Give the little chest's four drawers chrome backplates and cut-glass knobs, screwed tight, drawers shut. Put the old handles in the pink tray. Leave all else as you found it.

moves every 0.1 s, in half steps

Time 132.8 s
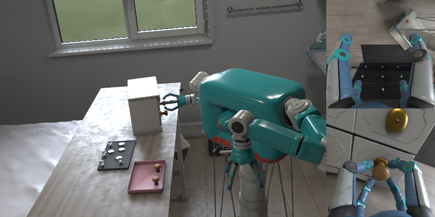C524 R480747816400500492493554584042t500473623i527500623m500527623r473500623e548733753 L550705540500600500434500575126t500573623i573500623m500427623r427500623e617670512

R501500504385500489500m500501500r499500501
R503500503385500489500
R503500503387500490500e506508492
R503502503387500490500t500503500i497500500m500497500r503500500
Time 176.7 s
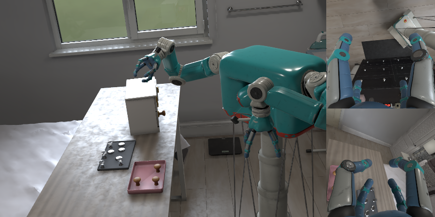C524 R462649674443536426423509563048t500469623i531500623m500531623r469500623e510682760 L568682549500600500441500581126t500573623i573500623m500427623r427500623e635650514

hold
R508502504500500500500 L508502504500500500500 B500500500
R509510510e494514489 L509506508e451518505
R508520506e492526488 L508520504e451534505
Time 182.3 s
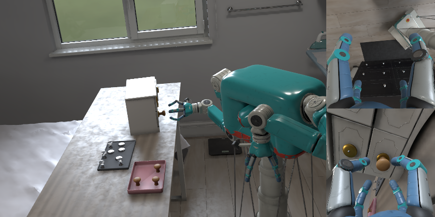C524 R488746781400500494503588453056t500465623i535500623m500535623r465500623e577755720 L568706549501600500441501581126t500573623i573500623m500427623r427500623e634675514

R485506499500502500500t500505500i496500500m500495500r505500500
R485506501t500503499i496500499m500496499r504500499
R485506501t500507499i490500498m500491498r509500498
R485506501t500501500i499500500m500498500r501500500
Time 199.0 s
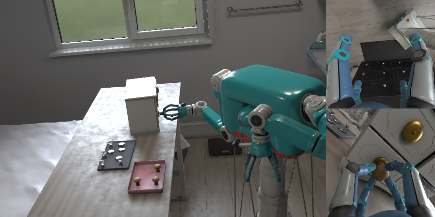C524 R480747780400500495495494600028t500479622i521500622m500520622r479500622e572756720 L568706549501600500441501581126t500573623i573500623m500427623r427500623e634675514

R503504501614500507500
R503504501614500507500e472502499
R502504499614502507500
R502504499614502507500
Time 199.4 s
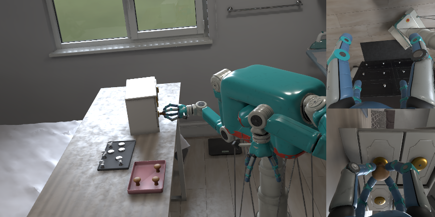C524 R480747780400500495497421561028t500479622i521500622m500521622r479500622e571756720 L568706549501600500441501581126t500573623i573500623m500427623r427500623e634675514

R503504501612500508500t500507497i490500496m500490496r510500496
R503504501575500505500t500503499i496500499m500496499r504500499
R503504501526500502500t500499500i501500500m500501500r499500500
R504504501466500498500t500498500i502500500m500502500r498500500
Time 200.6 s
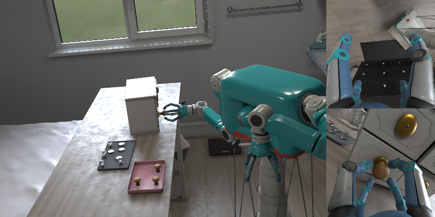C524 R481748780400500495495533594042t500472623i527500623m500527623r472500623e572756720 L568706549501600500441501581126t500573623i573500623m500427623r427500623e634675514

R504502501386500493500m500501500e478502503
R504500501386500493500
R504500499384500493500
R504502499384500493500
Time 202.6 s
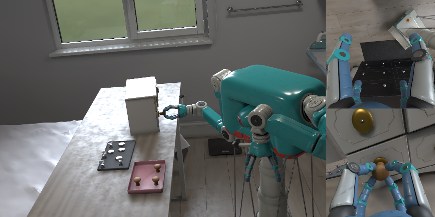C524 R480747780400500495497585553029t500479623i521500622m500521623r479500622e573756721 L568706549501600500441501581126t500573623i573500623m500427623r427500623e634675514

R502504499614500507500
R502504499614500507500e472502497
R503504501614502507500i487500494
R503504501614502507500
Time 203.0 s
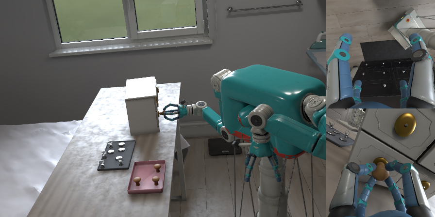C524 R480747780400500495495515599028t500479622i521500622m500520622r479500622e572756720 L568706549501600500441501581126t500573623i573500623m500427623r427500623e634675514

R503504501614500507500
R503504501614500507500
R503504501614500507500e472502499
R503504501614502507500
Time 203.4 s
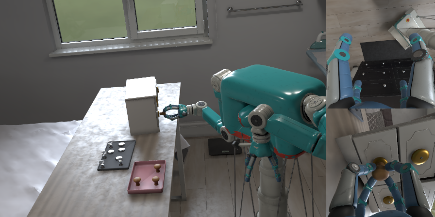C524 R480747780400500494496435576028t500479622i521500622m500521622r479500622e571756720 L568706549501600500441501581126t500573623i573500623m500427623r427500623e634675514

R501504502614502507500
R503504501611502506500t500507497i489500496m500489496r511500496
R503504501575500505500t500503499i495500498m500495498r505500498
R503504501526500502500t500499500i501500500m500501500r499500500
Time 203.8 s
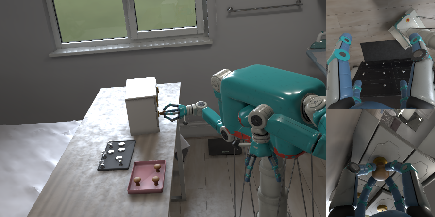C524 R480747780400500494499402522029t500479622i521500622m500521623r479500622e571756720 L568706549501600500441501581126t500573623i573500623m500427623r427500623e634675514

R504504501466500498500t500498500i502500500m500502500r498500500
R507504502416500494500t500497500i503500500m500503500r497500500e479502499
R507502502391500493500t500495500i504500500m500503500r496500500
R506500500386500493500t500496500
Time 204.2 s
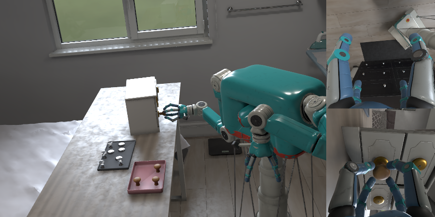C524 R481748780400500495496433574037t500475622i525500622m500525623r475500622e571756720 L568706549501600500441501581126t500573623i573500623m500427623r427500623e634675514

R504500501386500493500
R504500501384500493500i502500500m500502500r498500500e478502503
R504502501384500493500t500499500m500502500
R502502499386500493500t500498501i502500501m500502500r498500501
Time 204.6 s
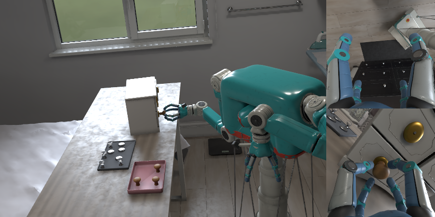C524 R481748780400500495495512599040t500473622i527500622m500527623r473500622e572756720 L568706549501600500441501581126t500573623i573500623m500427623r427500623e634675514

R504500501386500493500
R504500501385498495500m500501500
R504502499385500495500e477502501
R502502499386500493500
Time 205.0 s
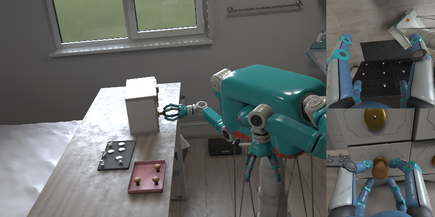C524 R481748780400500495497583556043t500472623i528500623m500528623r472500623e573755720 L568706549501600500441501581126t500573623i573500623m500427623r427500623e634675514

R504500499386500493500
R504500501386500493500t500503500i497500500m500498500r503500500e480502504
R504502501386500493500t500504499i495500499m500496499r505500499
R503502501389500494500t500502500i498500500m500499500r502500500
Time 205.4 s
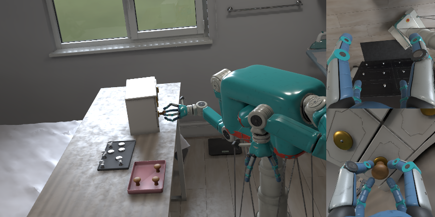C524 R481748780400500495501597475038t500474623i525500623m500526623r475500623e574755721 L568706549501600500441501581126t500573623i573500623m500427623r427500623e634675514

R504502501423500498500t500505500i495500500m500496500r505500500
R504502499i495500500m500496500r505500500
R502502499496500499500t500505500m500496500
Rt500501499i498500499m500499499r502500499
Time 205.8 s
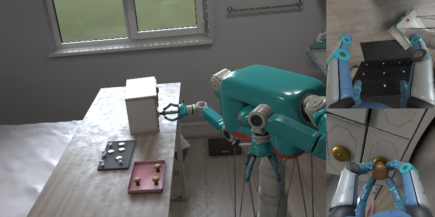C524 R481748780400500495502589453032t500478624i522500623m500522623r478500623e574755721 L568706549501600500441501581126t500573623i573500623m500427623r427500623e634675514

Rt500505498i494500497m500495498r506500497
Rt500508496i489500495m500491496r511500495
Rt500510496i488500495m500489496r513500495
Ri488500495
R504502501517500501500r512500495
R504500501560500504500
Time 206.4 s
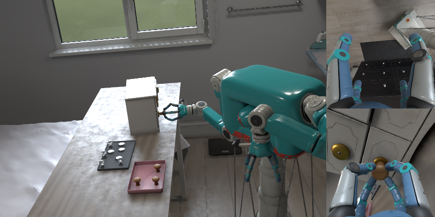C524 R480748780400500495502591458028t500479623i520500622m500520622r479500623e574755721 L568706549501600500441501581126t500573623i573500623m500427623r427500623e634675514

R504500501597500506500e472502499
R504500501612500508500
R502502499614500507500t500509496i487500494m500489495r513500494
R502502499614500509500
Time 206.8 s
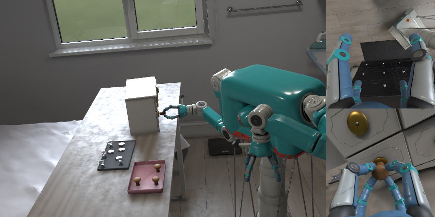C524 R480747780400500495498590544028t500479623i520500622m500520622r479500622e573755721 L568706549501600500441501581126t500573623i573500623m500427623r427500623e634675514

R502502499614500509500
R503502501614502507500e472504497
R503502501614502507500
R502502499614500507500
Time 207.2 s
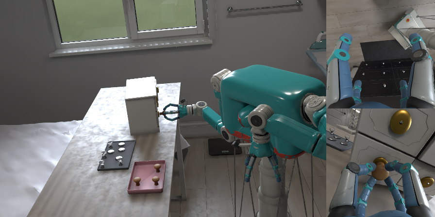C524 R480747780400500495495526596028t500479623i520500622m500520621r479500622e572756720 L568706549501600500441501581126t500573623i573500623m500427623r427500623e634675514

R503502501614500507500
R503504501614500507500
R503504501614502507500e472502497
R503504501616502507500
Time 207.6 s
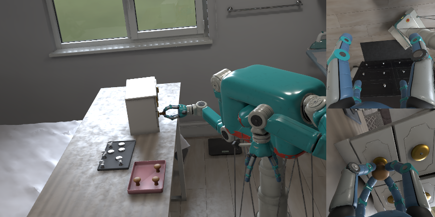C524 R480747780400500495496444583028t500479622i520500622m500520621r480500622e572756720 L568706549501600500441501581126t500573623i573500623m500427623r427500623e634675514

R503504501616500507500
R503504501614500507500
R503504501595502507500t500505498i492500497m500493497r508500497
R503504501552502504500t500501500i499500500m500499500r501500500
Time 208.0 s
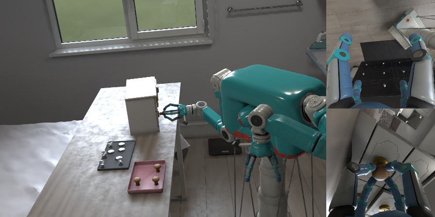C524 R480747780400500495499403523028t500479622i521500622m500520622r479500622e572756720 L568706549501600500441501581126t500573623i573500623m500427623r427500623e634675514

R503504501497500499500t500499500i501500500m500501500r499500500e472504499
R505504503438500497500t500497500i502500500m500502500r498500500
R505504503399500495500t500496500i503500500m500503500r497500500
R504502501386500493500t500496500i503500500m500503500r496500500
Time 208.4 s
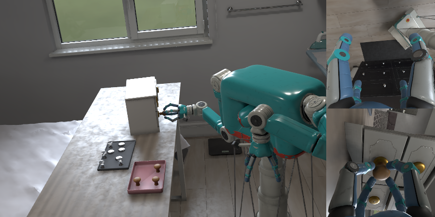C524 R480748780400500495497425566035t500476623i524500623m500524622r477500623e571756720 L568706549501600500441501581126t500573623i573500623m500427623r427500623e634675514

R504500501386500493500r497500500
R504500501386500493500i502500500r497500500e480500502
R504502501384498493500t500498500i502500500m500502500
R504502499384498493500i502500500r498500500
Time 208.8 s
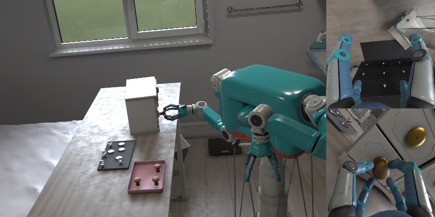C524 R481748780400500495495490599039t500473623i526500623m500525622r474500623e572755720 L568706549501600500441501581126t500573623i573500623m500427623r427500623e634675514

R504500501386500493500i502500500m500502501
R504500501386500493500m500502501r498500500e477502501
R504502499384500493500
R502502499384500493500
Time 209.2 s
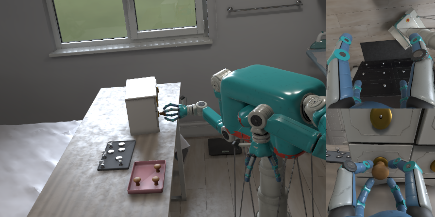C524 R481748780400500495496569572042t500472623i528500623m500528623r472500623e573755720 L568706549501600500441501581126t500573623i573500623m500427623r427500623e634675514

R504500501386500493500
R504500501387500495500
R504500501387500495500m500499500e477502501
R504502499386500493500t500503499i494500498m500494498r505500498
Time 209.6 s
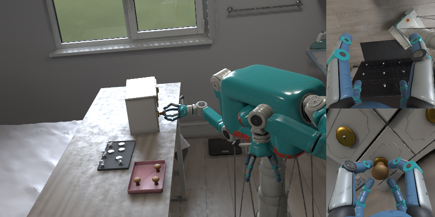C524 R481747780400500495500600496042t500472623i528500623m500528623r472500623e574755721 L568706549501600500441501581126t500573623i573500623m500427623r427500623e634675514

R502502499403500494500t500504500i496500500m500495500r504500500
R503502501446500496500r503500501
Rt500503501i498500501m500497501r502500501
Rt500503501i497500501m500497501r503500501
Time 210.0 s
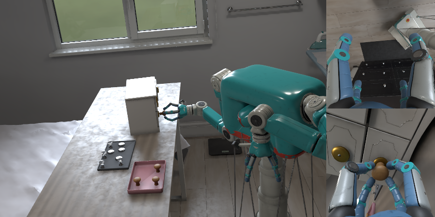C524 R480747780400500495502588453034t500476623i524500623m500523623r475500623e574755721 L568706549501600500441501581126t500573623i573500623m500427623r427500623e634675514

Rt500504500i496500500m500497500r505500500
R504500499t500503499i496500499m500495499r504500499
Rt500506497i491500496m500490495r509500496
R504502499520500502500t500508496i488500494m500486493r512500494
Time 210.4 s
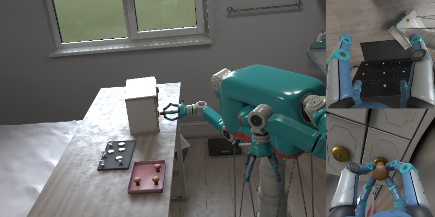C524 R480747780400500495502589455029t500479623i521500622m500521623r478500623e574755721 L568706549501600500441501581126t500573623i573500623m500427623r427500623e634675514

R504502501564500504500t500506497i491500496m500489495r509500496
R504502501601500507500i492500497m500491496r508500497
R504502501616500508500e470504499
R504502501620500507500t500507498i491500497m500489496r510500497
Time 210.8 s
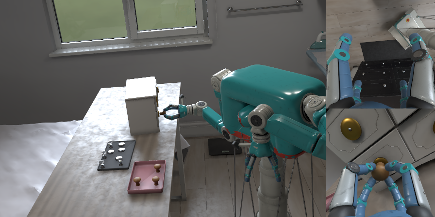C524 R480747780400500494498596527028t500479622i520500622m500520622r479500622e573755721 L568706549501600500441501581126t500573623i573500623m500427623r427500623e634675514

R504502501620502507500t500508497i490500496m500488495r511500496
R504502501618502508500t500509496i488500495m500487494r513500495
R504504501618500508500e472502499
R505504503618500508500
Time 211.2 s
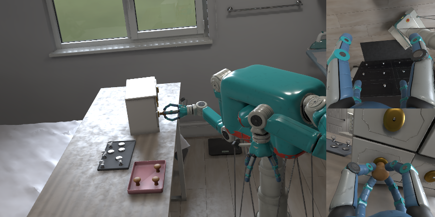C524 R480747780400500495496550587028t500479622i520500622m500520622r479500622e573755720 L568706549501600500441501581126t500573623i573500623m500427623r427500623e634675514

R505502503620500507500
R505502503620500507500
R505502503620500507500
R504504501618502508500e473504496
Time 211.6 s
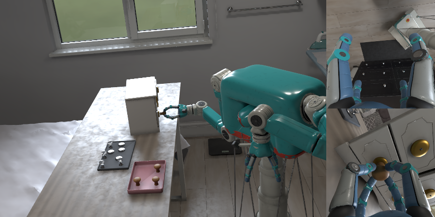C524 R481747780400500495495453588028t500479622i520500622m500520622r479500622e573755721 L568706549501600500441501581126t500573623i573500623m500427623r427500623e634675514

R504504501619502510500
R504502501620500507500
R504502501620500507500
R507502502601500507500e474502498
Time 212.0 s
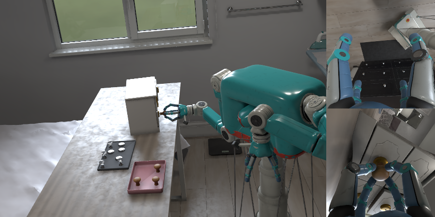C524 R481748780400500494499402520028t500479622i520500622m500520622r479500622e572756720 L568706549501600500441501581126t500573623i573500623m500427623r427500623e634675514

R511502501554500504500
R515502501515500501500
R525500500t500505498i492500497m501491496r508500496
R530498501i493500497
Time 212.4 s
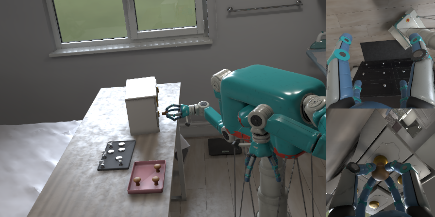C524 R484748780400500494500400506028t500479622i520500622m500520622r479500622e573756719 L568706549501600500441501581126t500573623i573500623m500427623r427500623e634675514

R530498503
R528500501m501491497r508500497
R517500501500500500500
hold
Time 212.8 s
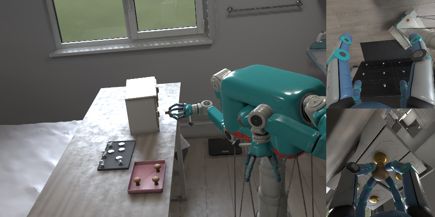C524 R488747781400500495500400506028t500479622i520500622m500520623r479500622e576755719 L568706549501600500441501581126t500573623i573500623m500427623r427500623e634675514

hold
hold
hold
R506494492496496493500
R508482479491490484500
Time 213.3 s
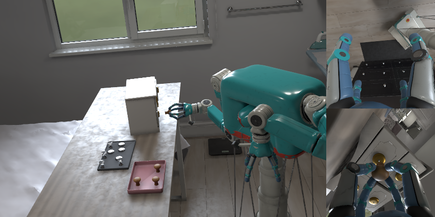C524 R488746779400504492496400508028t500479622i520500622m500520623r479500622e577755719 L568706549501600500441501581126t500573623i573500623m500427623r427500623e634675514

R511464463485484473500
R511450450479478461500t500506498i492500497m501490496r509500497
R510438440475474449500e500482578
R506434433473474444500t500507497i490500496m501488495r511500496e480476599
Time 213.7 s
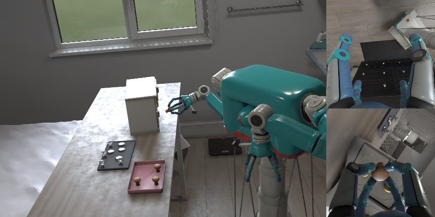C524 R489735767409531473463409520028t500479622i520500622m500520623r479500622e583752729 L568706549501600500441501581126t500573623i573500623m500427623r427500623e634675514

R499432427473480437500t500508497i489500495m501487494r512500495e455468615
R491434421476486434500i488500495m501486494r513500494e426458623
R482436413480494433500m501486494e404442626
R476442407483504434500t500508496m501486494e400410638
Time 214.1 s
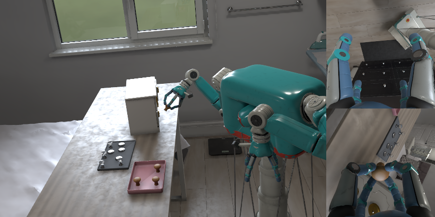C524 R487723751432561460427437527028t500479622i520500622m500520623r479500622e575742754 L568706549501600500441501581126t500573623i573500623m500427623r427500623e634675514

R469454397486512437500m501487494e391390630
R465468385490518442500e358392592
R461480380495524451500e340394556
R458492377499528458500e330402521
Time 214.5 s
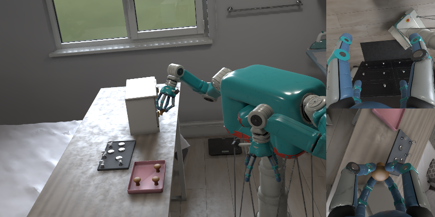C524 R478717723461584463412478542027t500479622i520500622m500520623r479500622e553720775 L568706549501600500441501581126t500573623i573500623m500427623r427500623e634675514

R461502374501530464500
R463510373501532470500
R464518377501530479500
R466524383503528482500e361448421
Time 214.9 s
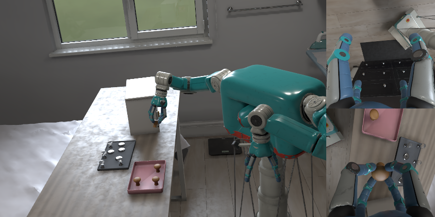C524 R469721696472592473420494560027t500479622i520500622m500520623r479500622e523703771 L568706549501600500441501581126t500573623i573500623m500427623r427500623e634675514

R467530385503526484500e373476400
R466534383505526488500e385506378
R467540378507524489500e399532358
R466546376508520487500
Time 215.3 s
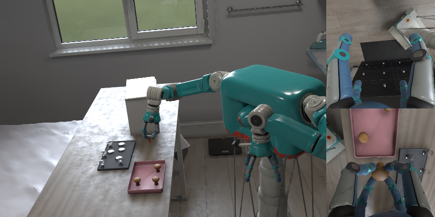C524 R461730672478596483433497574027t500479622i520500622m500520623r479500622e500702750 L568706549501600500441501581126t500573623i573500623m500427623r427500623e634675514

R465554385510516486500t500508497m501486494
R462562403513512483500
R461560437515504481500
R462552473514498479500m501486494
